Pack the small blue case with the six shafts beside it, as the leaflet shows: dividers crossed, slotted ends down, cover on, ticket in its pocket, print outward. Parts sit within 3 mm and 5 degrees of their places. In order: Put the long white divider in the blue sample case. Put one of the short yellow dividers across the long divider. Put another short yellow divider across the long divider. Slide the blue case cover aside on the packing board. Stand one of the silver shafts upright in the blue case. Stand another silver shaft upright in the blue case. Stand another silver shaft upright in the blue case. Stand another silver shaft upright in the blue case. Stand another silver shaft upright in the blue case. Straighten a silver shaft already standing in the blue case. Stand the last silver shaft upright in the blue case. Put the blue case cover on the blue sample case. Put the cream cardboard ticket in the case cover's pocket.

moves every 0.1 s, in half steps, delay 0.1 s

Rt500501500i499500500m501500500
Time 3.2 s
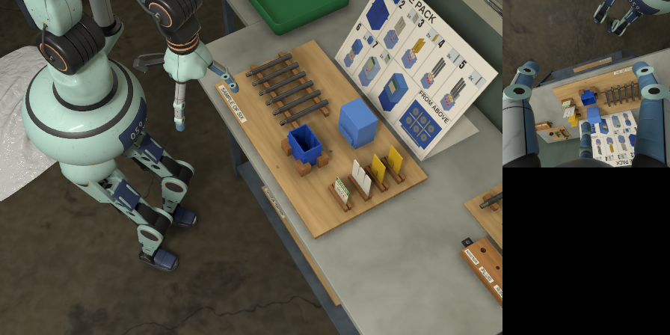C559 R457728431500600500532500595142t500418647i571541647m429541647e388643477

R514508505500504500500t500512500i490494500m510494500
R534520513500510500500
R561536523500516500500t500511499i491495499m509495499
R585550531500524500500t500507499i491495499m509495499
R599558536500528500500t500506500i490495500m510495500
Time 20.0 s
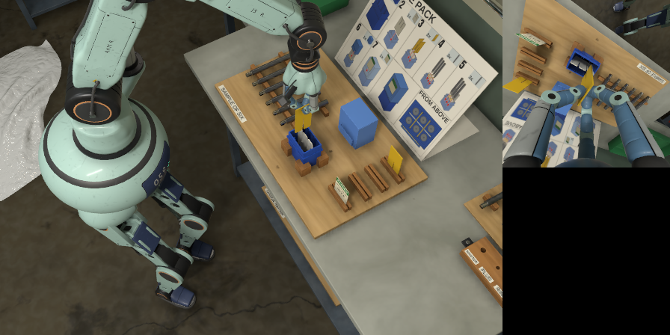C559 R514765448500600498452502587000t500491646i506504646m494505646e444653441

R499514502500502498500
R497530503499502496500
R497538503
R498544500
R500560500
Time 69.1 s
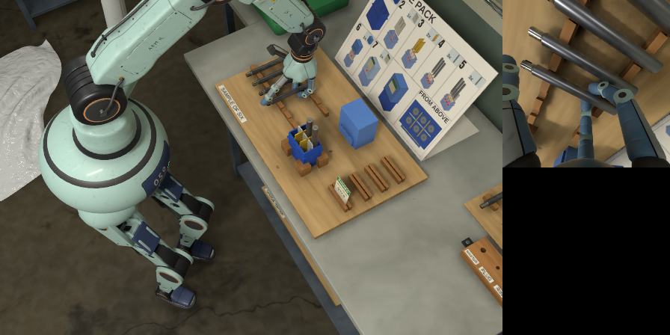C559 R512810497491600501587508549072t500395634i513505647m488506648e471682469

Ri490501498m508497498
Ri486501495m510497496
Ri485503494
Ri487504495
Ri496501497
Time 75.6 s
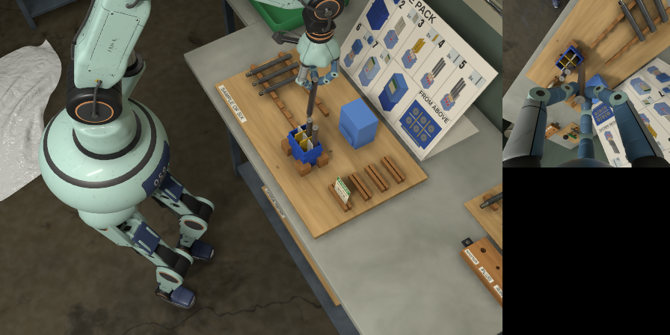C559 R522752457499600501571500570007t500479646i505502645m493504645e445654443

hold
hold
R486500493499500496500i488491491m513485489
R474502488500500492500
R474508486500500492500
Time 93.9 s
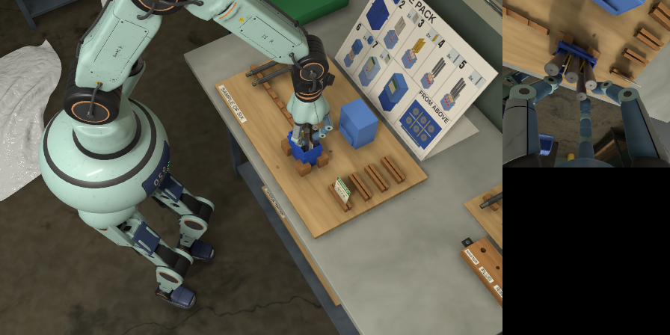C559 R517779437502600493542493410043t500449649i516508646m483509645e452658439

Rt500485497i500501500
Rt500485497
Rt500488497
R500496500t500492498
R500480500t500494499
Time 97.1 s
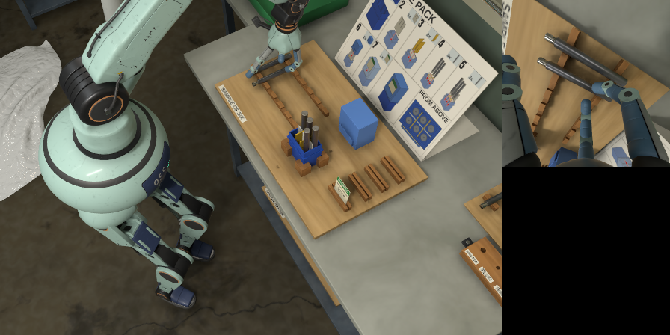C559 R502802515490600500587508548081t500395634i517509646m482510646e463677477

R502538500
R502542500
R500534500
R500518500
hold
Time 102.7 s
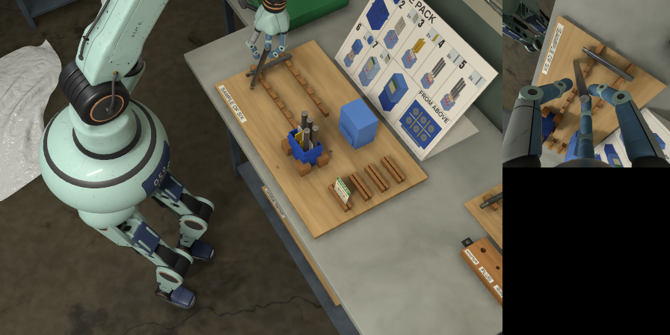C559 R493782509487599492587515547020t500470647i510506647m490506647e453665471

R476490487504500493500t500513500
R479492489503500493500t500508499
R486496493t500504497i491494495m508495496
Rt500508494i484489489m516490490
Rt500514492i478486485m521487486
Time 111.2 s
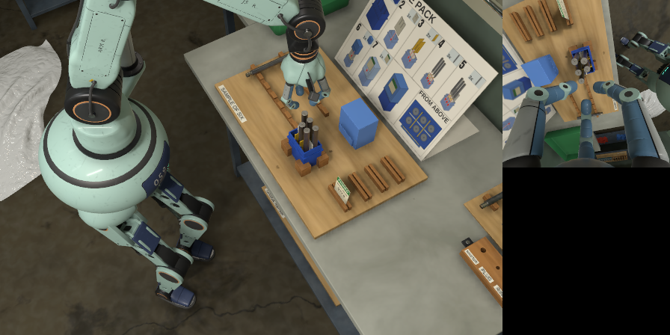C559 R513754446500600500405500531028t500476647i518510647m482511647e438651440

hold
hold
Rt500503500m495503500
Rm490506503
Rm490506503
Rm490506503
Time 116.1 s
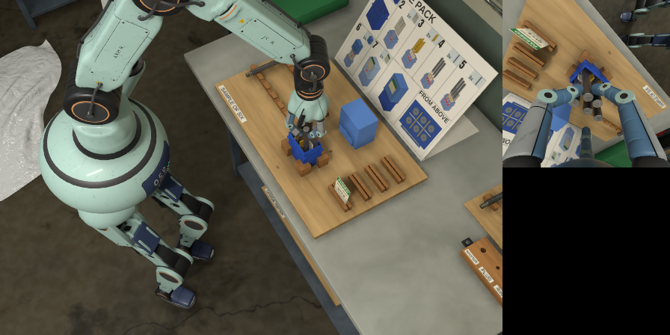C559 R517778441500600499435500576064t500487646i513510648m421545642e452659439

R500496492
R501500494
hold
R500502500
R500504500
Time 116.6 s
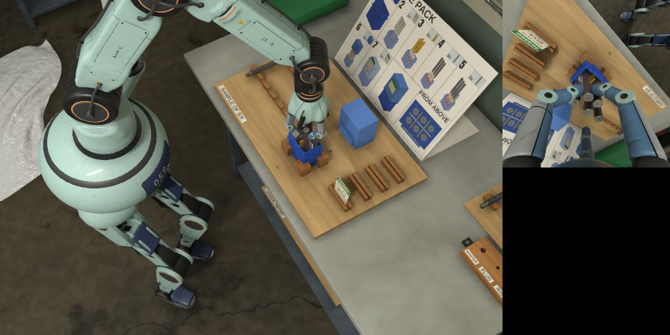C559 R517778440500600500435500576064t500487646i513510648m421545642e452659438

hold
hold
Rt500497500i502500500
Rt500495499i505503500
Rt500495499
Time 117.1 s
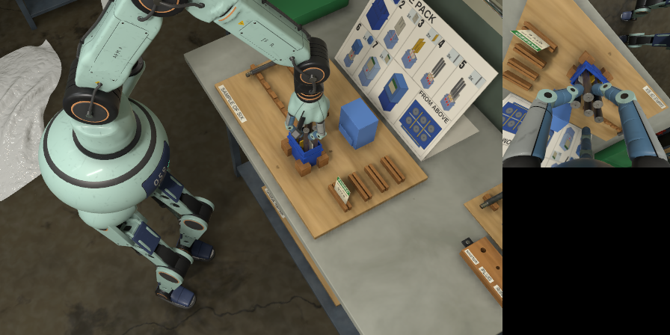C559 R517779440500600500435500576066t500486646i514511648m421545642e452659438

Rt500495498i504503499
Rt500495500i502500499
Rt500497501i501498499
hold
Rt500500501
hold
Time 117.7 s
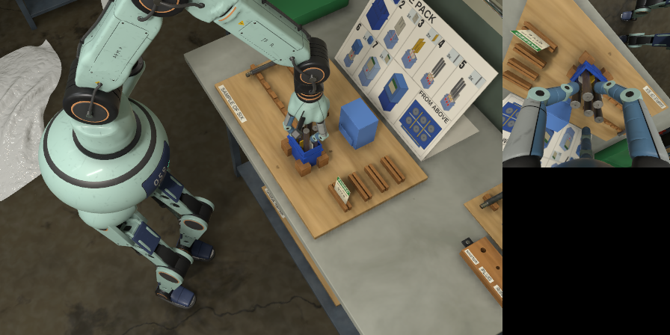C559 R517779440500600500435500576073t500479646i518511647m421545642e452659438

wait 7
R500500502500492500500
R501500504500486500500
R501500504500490500500
hold
hold
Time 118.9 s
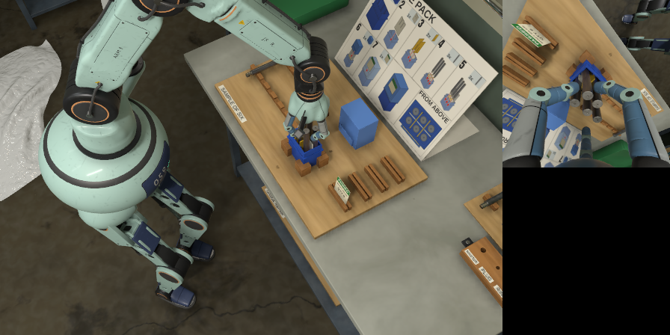C559 R517779440500600500431500572073t500479646i518511647m421545642e453659438

Rt500507501i496497501
hold
Rt500506500i495497500
Rt500504499i495497499
Rt500504498i493495497
Rt500506498i493494497
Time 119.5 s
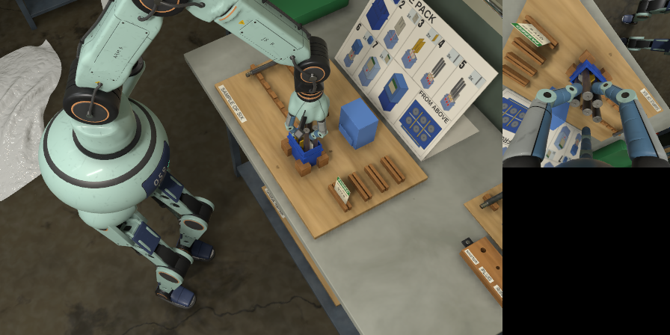C559 R517779440500600500430500572066t500485647i515509648m421545642e453659438

Rt500507497i493493496
Ri493492496
Rt500508496i493490495
Ri494489495
hold
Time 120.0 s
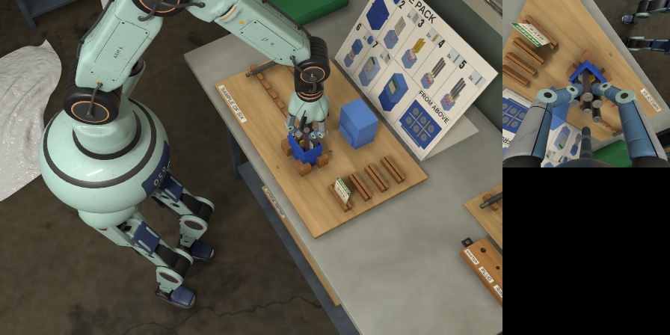C559 R517779440500600500430500572065t500486647i513509648m421545642e453659438

hold
R500494500
R500492498
R501492496502500501500
R501496494507500503500
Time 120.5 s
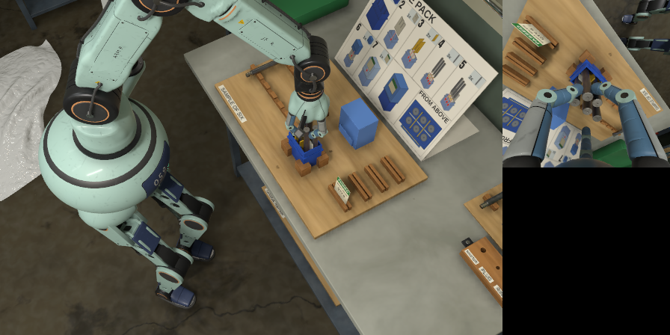C559 R517778440500600500430500572065t500486647i514509648m421545642e452659438

R501498494507498503500
R499498496505498503500
hold
hold
hold
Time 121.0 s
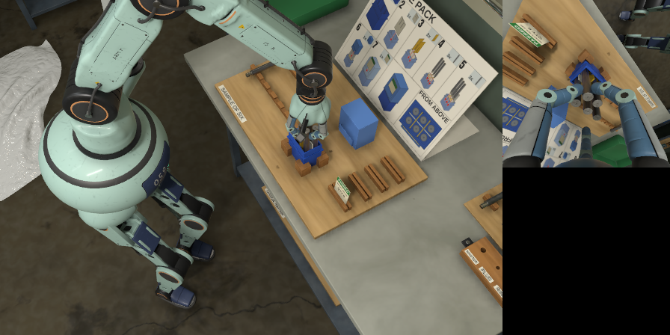C559 R517777439497600505430495571065t500486647i514509648m421545642e453659437

R500498500501502504500
R500498500502500510500
hold
hold
hold
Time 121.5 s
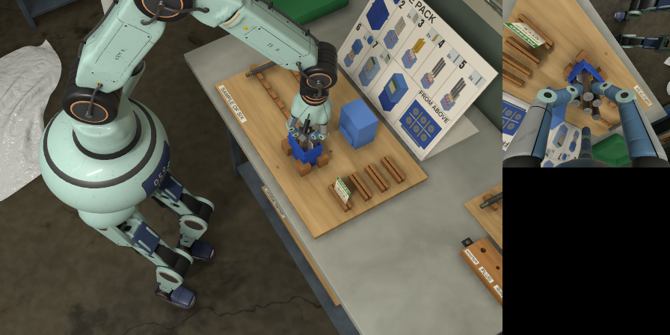C559 R517777439493600506430491571065t500486647i514509648m421545642e454660436

hold
hold
R500500500
R500500500500500498500
R500502500
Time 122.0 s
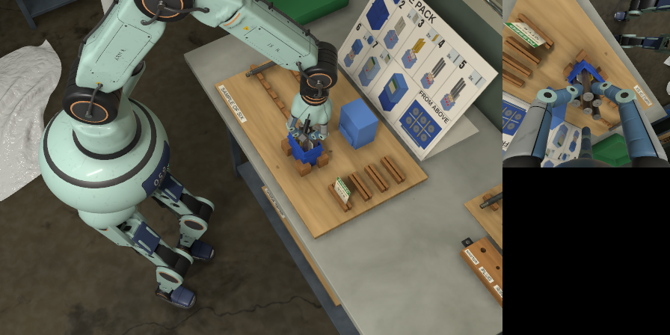C559 R517778439493600506430491571065t500486647i514509648m421545642e454660436

R500502500
R500504498
hold
R500500500
hold
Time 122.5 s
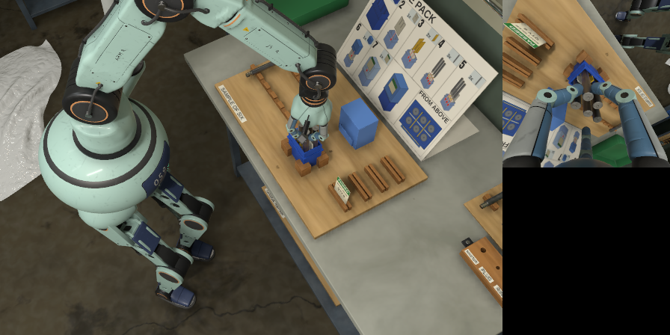C559 R517778439494600506430492571065t500486647i514509648m421545642e455661436

hold
R500500500
Rt500494499i502501500
Ri504502500
Rt500495498i505503500
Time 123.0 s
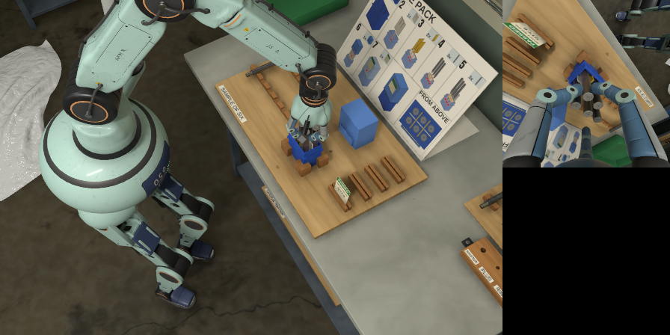C559 R517779439494600506430492571066t500485646i515509648m421545642e455661436

Rt500493499i503502500
Rt500497501i500501500
Rt500499502
Ri499499499
hold
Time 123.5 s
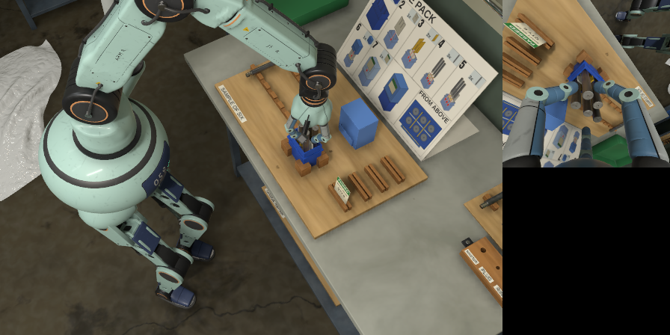C559 R517778439494600506430492571074t500478646i518511648m421545642e455661436

hold
hold
R500480500
R499456502500504500500
R498438511495514497500
R496434519492522494500
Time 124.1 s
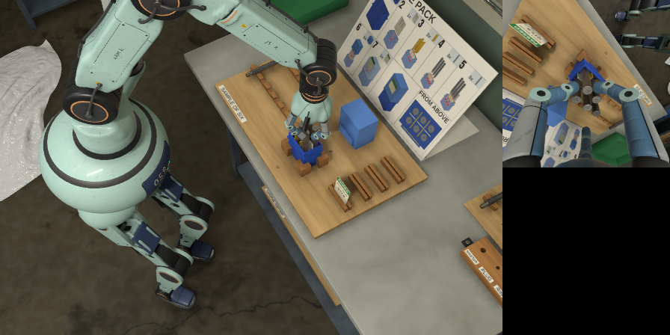C559 R517774439494600506431492572072t500479647i518510647m421545642e452659437

R495446522490522494500
R496466517493518496500
R498486511497510497500
R500496502
hold
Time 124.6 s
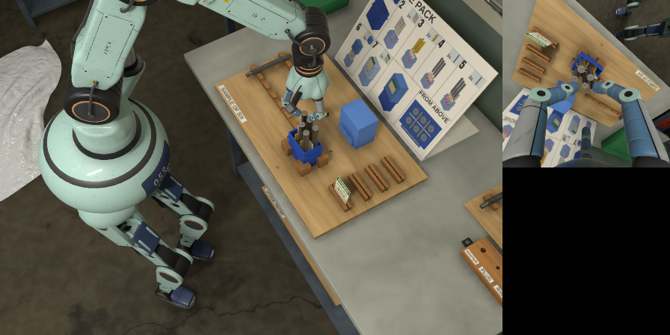C559 R516762444500600500444500583072t500479647i518510647m421545642e443653439

hold
Rt500492500i499500500m506497504
Rt500489501m507496503
Rt500485503m510494505
Rt500485502m511494505
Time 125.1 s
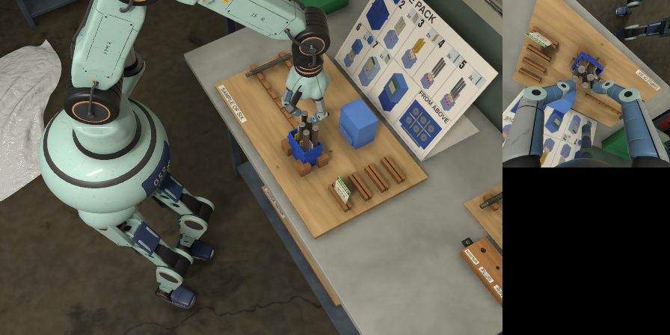C559 R516762443500600500444500583073t500471647i517510647m426542645e443653439

Rt500485502m511494504
Rt500485501m511494504
Rt500485500m511494503
Rt500485499m511494503
Rt500485498m511494502
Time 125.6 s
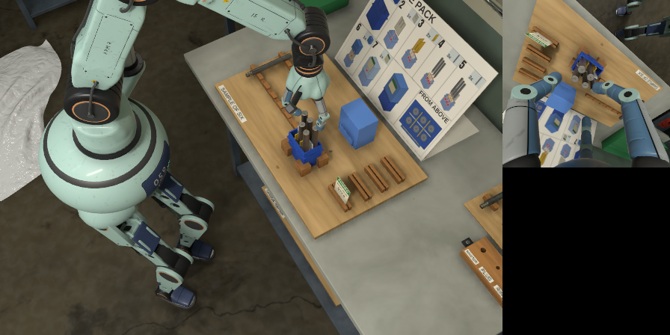C559 R516762443500600500444500583077t500447650i517510647m442534651e443653439

Rt500485498m511494502
Rt500485497m511494501
Rt500485496m511494501
R499500502498504500500t500488497m511493500
R498502517498514500500t500491498m511493500
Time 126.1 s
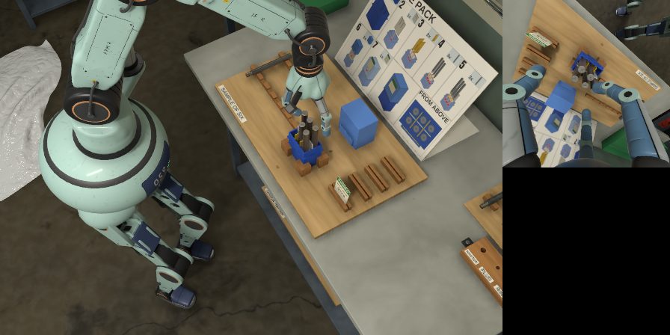C559 R516762443500600500444500583080t500424646i517510647m458525653e443653439

R497506538498526500500t500494499m511494499
R492512563498546500500t500494499m511494499
R489516585496562501500t500494498m509495498
R488518595496570501500t500494498m507496498
R487520600498572500500t500494497m505497498
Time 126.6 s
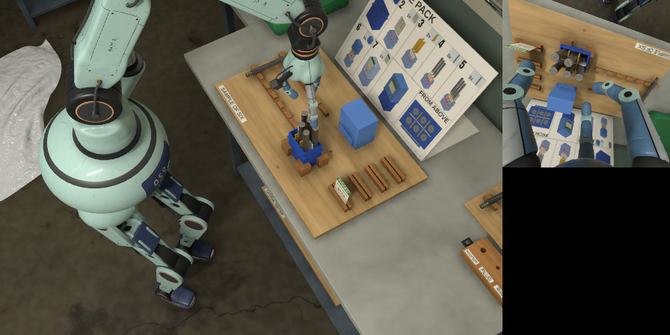C559 R514765459499600497481503598076t500413643i517510647m473516652e445654444

R485528600498570500500t500495498m504497498
R481538601498568500500t500495498m504497498
R477550602498564500500m504498498
R474558599498556500500t500496498m504498498
R473564595498550500500t500496498m503498498
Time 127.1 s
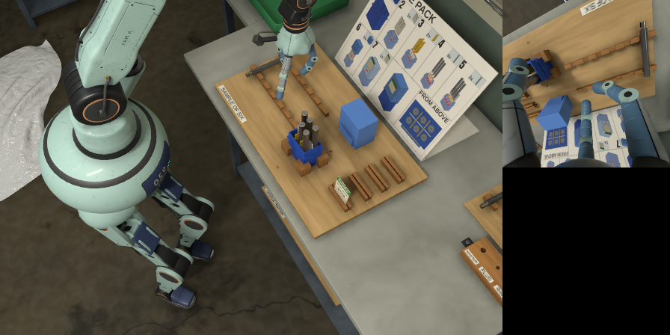C559 R509775486496600495542507590076t500405640i517510647m479512649e451659456

R470566591500546500500t500496498
R470568591500544500500t500496498
R470568591500544500500t500496497
R472566589500542500500t500495497
R474560580500540500500t500496497
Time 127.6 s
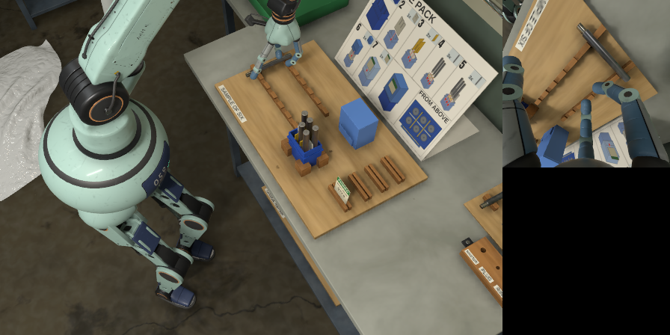C559 R501793512494600494576508564079t500399636i517510647m481510647e458670473

R481546558500530500500t500497498
R488530536500518500500t500499500
R496514517502508500500
R499504504
hold
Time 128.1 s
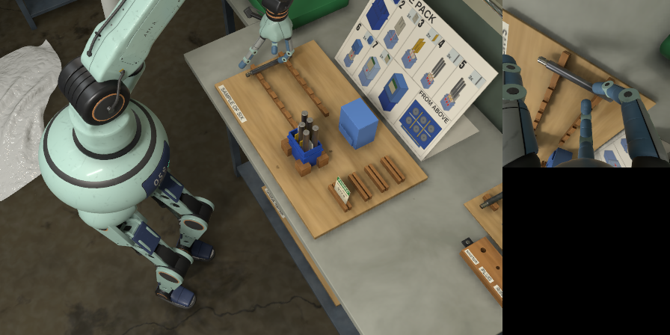C559 R497802523493600495587509548081t500395634i517510647m481510647e460678483

R500498500500500500500t500499499
hold
R500500500
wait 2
R501520498
R503540497
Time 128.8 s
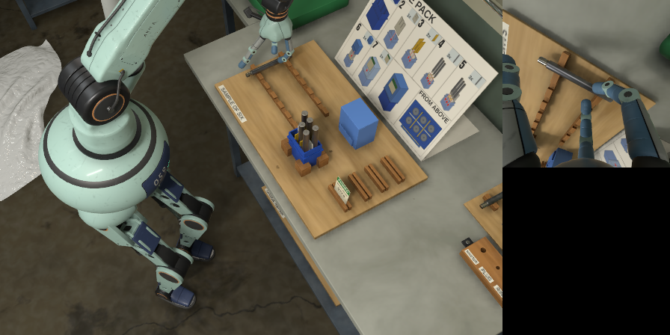C559 R497802523493600495587509548081t500395634i517510647m481510647e460678483

R504544499
R502534500
R500518500i500499500
hold
hold
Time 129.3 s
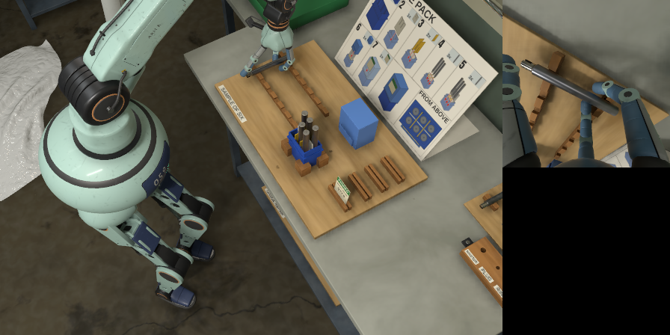C559 R498811523493600495587509548081t500395634i517510647m482510647e463683486

Rm501501499
Ri494497500m499502499
Rm506498501
Ri494498501m505497501
Ri494498500
R500502498i494498500m505496500
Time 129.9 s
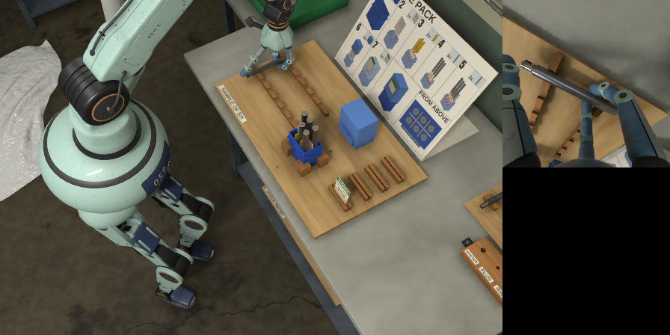C559 R498810523493600495587508548075t500395634i512507648m485509647e463683486

Ri493498499m505496500
Ri492497499m506496500
Ri490496497m507496499
Ri489496495m509495497
Rm512495494
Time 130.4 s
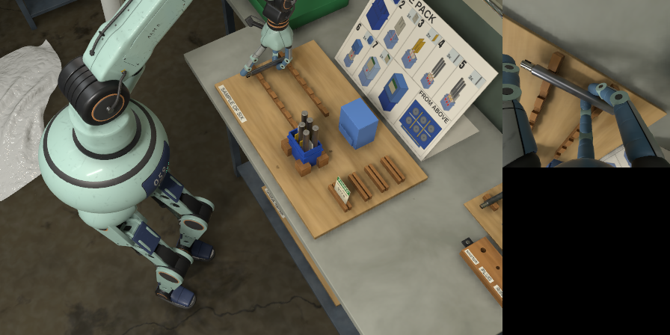C559 R498810523493600496587508548071t500395633i510505649m488506649e463683485

Rm512496494
R500502500m508499495
Rm504501498
R500498502499500502500m500502499
R507490504493500512500m499502500
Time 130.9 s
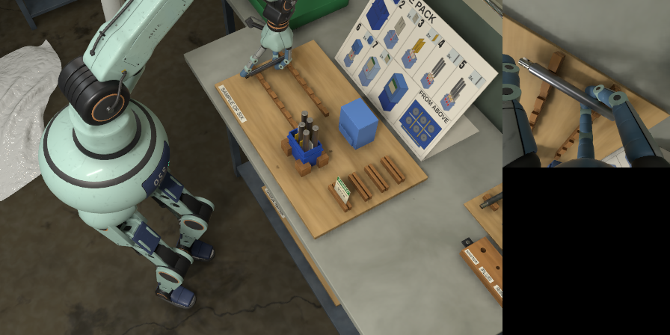C559 R498811523493600495587509548064t500395633i505503646m493503646e463683486

R514480507485500524500
R514470507485502530500m500501500
R510464506486500528500
R505474503490500519500
R500490502
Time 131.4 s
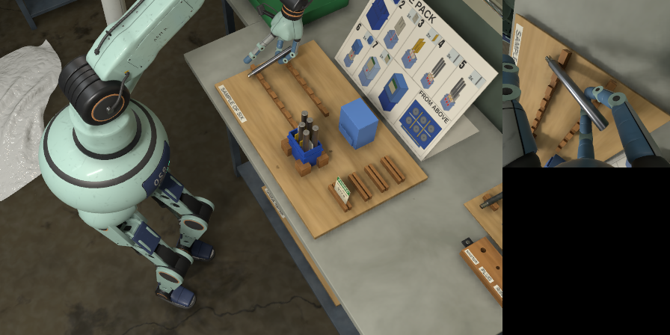C559 R500804524472595484583532546065t500395633i503503645m489505647e467691488

R500498500
hold
Ri502501499
Ri505502501
Ri506502501
Ri507503502m504498499
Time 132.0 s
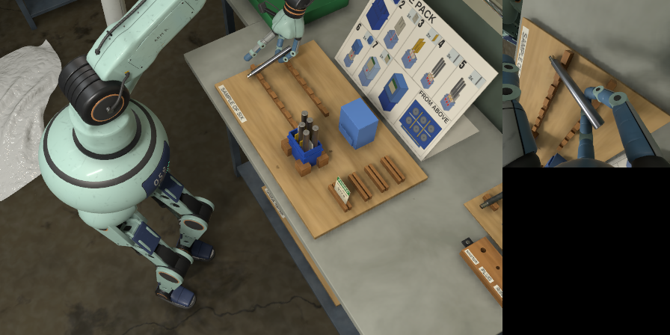C559 R500803524470594483582534545066t500394633i505504645m489506647e468692489

Ri507503502m505497499
Ri507503502m506496498
Rm506496497
Ri501500499m504497497
Ri495497497m500499498
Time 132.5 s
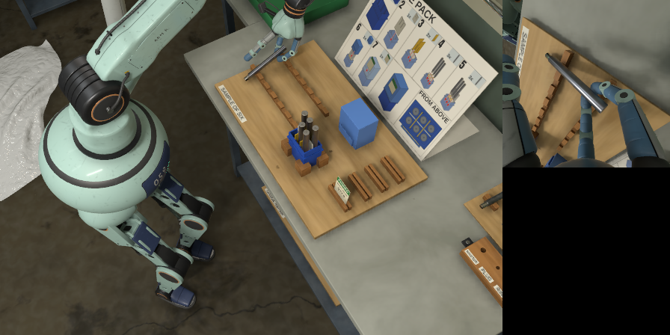C559 R500803524470594483582534545071t500395633i515508648m494504646e468692489

Ri490496496m497502500
Rm495504501
Rm494506502
hold
R500498500t500516510i502500501m500500501
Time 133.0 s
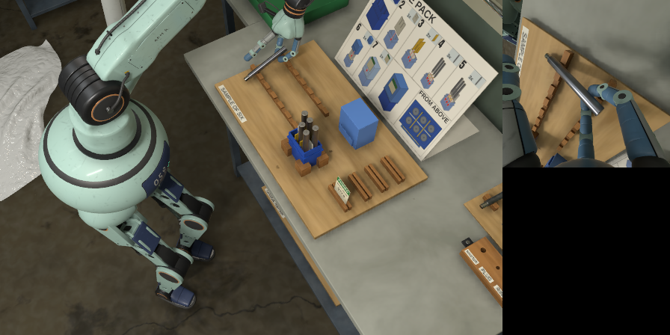C559 R500803524470594483582534545069t500395633i509506646m490506646e468692489

R500484500499500502500t500535513m500499500
R500470498497500505500t500533511
R495460497499500502500t500525504
R493458496501500498500t500522501
R488458495503500493500t500521500
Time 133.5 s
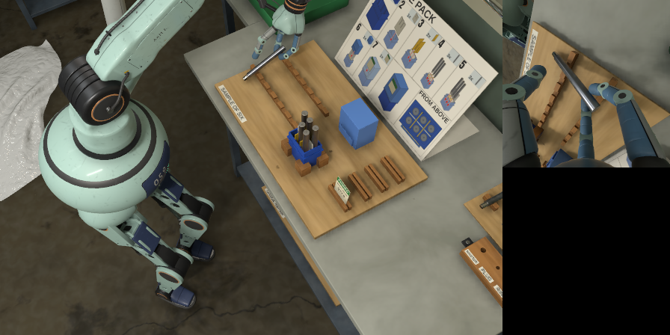C559 R500798524469593482582536545050t500430647i512507647m487507648e467690488

R484460492504500491500t500518500
R479460489506500490500t500513500
R474462486507500488500t500512500
R474466484507500488500t500512500
R472470484505500488500t500513500
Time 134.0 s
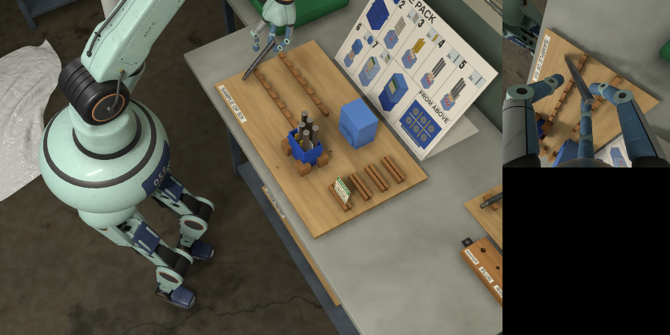C559 R495788521477596487585526546033t500456647i512507647m486508648e459676482

R472476484506500490500t500513500
R472480486506498490500t500513500
R472482486506500490500t500513500
R474486486504500491500t500513500
R476488485504500493500t500510500i498499499m503499499
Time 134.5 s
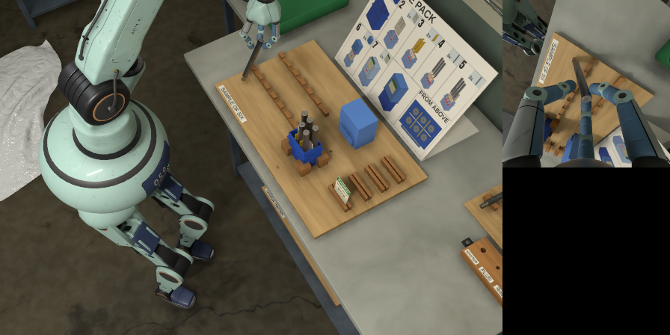C559 R487781517488599493587514548020t500476647i512507647m487507648e450664474

R478490487503500495500t500501498i492496496m508496496
R486494491501500498500t500504496i486492492m515492492
Rt500509493i479489487m521488487
R500500500500500500500t500513493
Rm517491489
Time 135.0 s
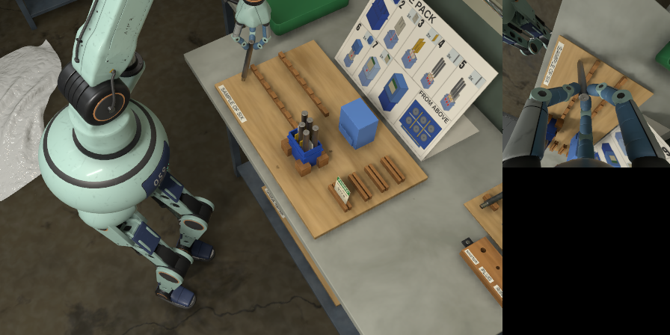C559 R483780515492600495587509548011t500481646i510504646m490505646e445659471

Ri483492489m517490489
R500500502498500509500i483491489
R502500501496500517500
R504500501496500519500
R504498499496500517500
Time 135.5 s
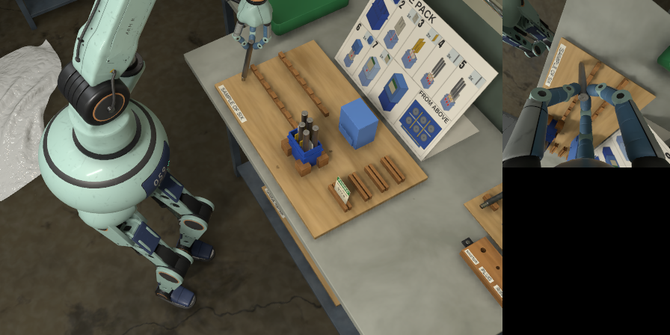C559 R483780515486599494586515548010t500482645i509504646m490505646e447661472

R502482500496500511500
R503460497499496504500
R511444479504474501500i483490489m516489489
R520440456506450501500
R526446443508438500500
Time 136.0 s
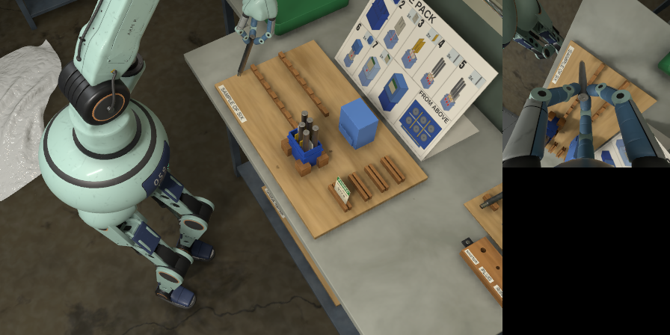C559 R484772513478597491580523555010t500482645i509503646m490504646e447661470

R527454440508434500500
R526458436508432500500
R524460435508430500500
R525458432508428500500i485490489m516489489
R525460432508432498500
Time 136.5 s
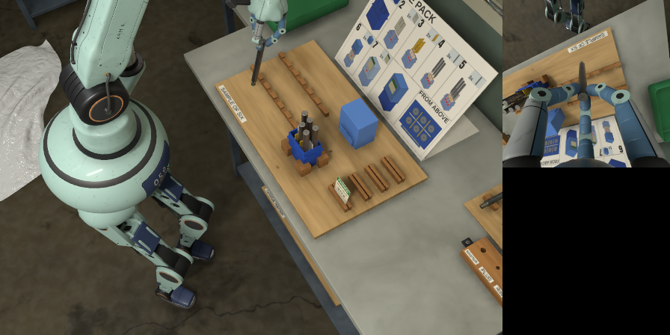C559 R491760496485598489532516593010t500481646i509503646m490504646e441654459

R527460430508432498500
R524462429506432499500
R521470433506432501500
R519482440508434500500
R516492445508436498500
